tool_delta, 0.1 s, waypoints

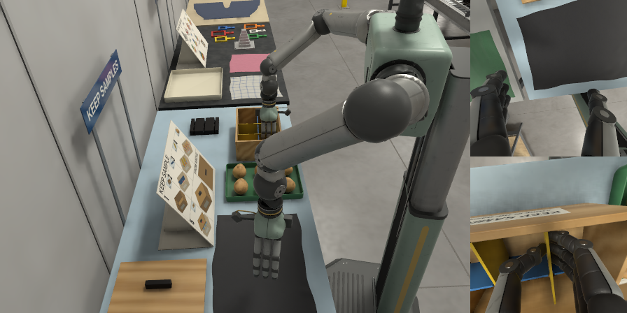R 95 990 1448, -3 99 -14, -3 -14 -99, 0, tips 0 -10 144, 23 5 146, 0 6 146, -23 6 146. L 48 822 671, 0 100 0, 23 0 97, 126, tips 0 76 145, 23 -74 147, 0 -74 147, -23 -74 147. Base. Camera 1052, -3 60 80, 100 5 0

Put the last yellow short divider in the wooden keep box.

R500500499500500500500t500501500i500499500m500499500r500499500 L500499500500500500500 B500500500
